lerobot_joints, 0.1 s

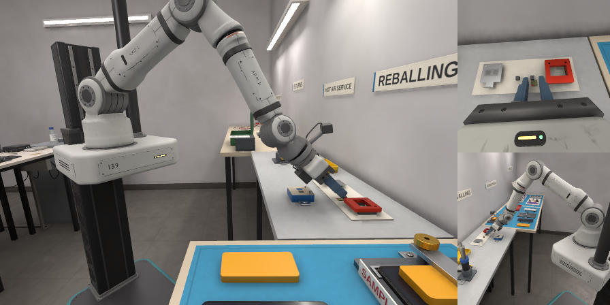R joints -21 54 98 -43 -21 -154, 696 306 831, 54 47 -70, 66 -75 1, 21. Torso joints 525. Camera 846 -276 1056, -66 72 -21, 75 67 -3
{"j1.pos": -21.2, "j2.pos": 54.4, "j3.pos": 97.7, "j4.pos": -42.6, "j5.pos": -21.2, "j6.pos": -154.2, "grip.pos": 19, "t1.pos": 525.4}

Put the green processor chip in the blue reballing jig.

{"j1.pos": -21.3, "j2.pos": 55.7, "j3.pos": 96.9, "j4.pos": -41.6, "j5.pos": -21.5, "j6.pos": -155.3, "grip.pos": 19, "t1.pos": 525.5}
